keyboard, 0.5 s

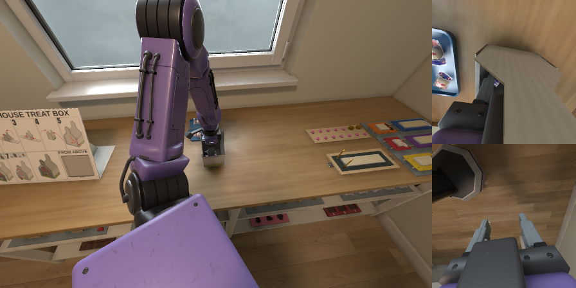R 440 405 -138, 0 100 0, 98 0 22, 60. L -25 578 467, 0 100 -1, 14 -1 -99, 37. Base. Head 58 49. Camera 623, 0 75 66, 100 0 0

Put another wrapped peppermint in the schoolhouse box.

L> a5 r56 w42
